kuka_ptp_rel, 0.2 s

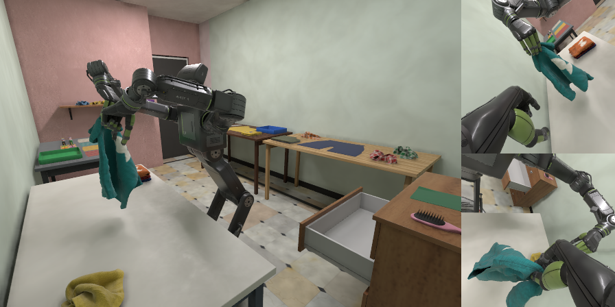R joints 106 3 -63 58 107 -96 -66, 493 64 1262, 35 0 -94, -54 82 -20, 0, tips 15 38 125, 22 51 126, 2 50 126, -12 47 121, -28 49 110. L joints 131 64 -116 78 141 -72 -65, 510 337 1225, 25 -12 -96, -29 94 -20, 25, tips 15 -19 124, 15 -75 126, 6 -44 74, -10 -40 66, -22 -39 60. Torso joints 463. Base. Camera 642 1142 1370, -57 -78 -27, -81 59 -2

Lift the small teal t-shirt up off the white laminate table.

L: GRIP(24.9)
